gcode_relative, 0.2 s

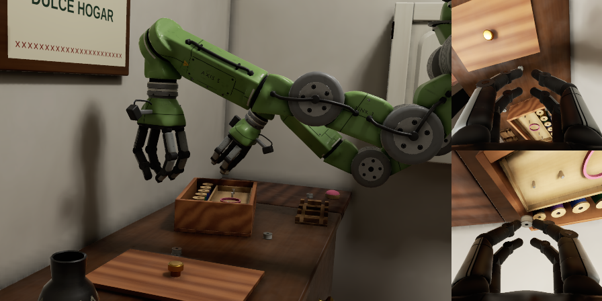R 653 -189 123, 57 -7 -82, 12 99 0, 16, tips 18 -16 147, 18 16 147, -18 13 145, -18 -15 145. L 639 246 169, 0 0 -100, 96 -29 0, 13, tips 18 14 146, 18 -15 146, -18 -15 146, -18 14 147. Base. Camera 213 1164 359, 30 -94 -14, -95 -31 5

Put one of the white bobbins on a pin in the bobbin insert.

T1 G91 G1 X-21.9 Y31.3 Z0.9 A0.1 B-0.3 C2.2 S1.3
T2 G91 G1 X-0.1 Y0.4 Z-0.1 A0.0 B0.0 C0.0 S12.4
